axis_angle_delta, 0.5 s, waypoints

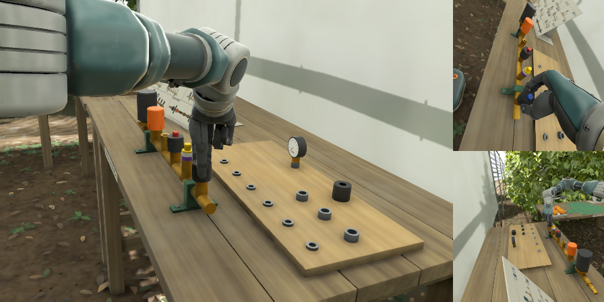R 435 -221 103, -2 0 -100, 47 89 -1, 25, tips 14 27 124, 24 66 126, 5 68 125, -10 43 56, -22 42 51. Base. Camera 143 -802 369, 48 81 -34, 87 -49 4

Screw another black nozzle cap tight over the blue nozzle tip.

position: -0.1 0.0 -0.1; rotation: -0.07 -0.99 -0.09 0.9; gripper: 1.2; thumb: 0.1 0.0 0.0; index: 0.0 0.0 0.0; middle: 0.0 0.0 0.0; ring: 0.0 0.0 0.0; little: 0.1 0.0 0.0
base: 0.0 0.0 0.0
